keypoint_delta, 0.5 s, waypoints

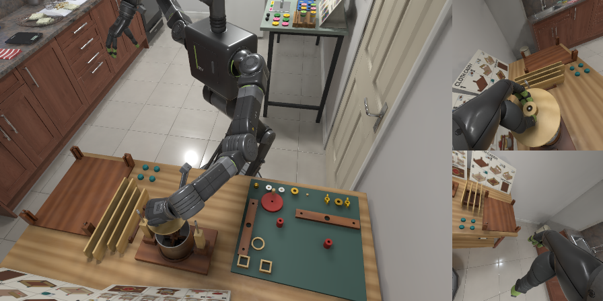R -472 605 1161, 0 100 0, -74 0 -67, 96, tips 15 -12 123, 21 106 124, 4 106 125, -13 107 122, -28 104 102. L -225 787 446, 1 96 27, 100 1 -6, 25, tips 15 -26 124, 24 -66 125, 7 -66 125, -10 -43 56, -22 -42 51. Base. Camera 1042, -3 74 67, 100 4 0

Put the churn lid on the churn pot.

R500500500 L500547500484501499513501497t502482495i499510497m500508497r500500500l501500500 B500500500
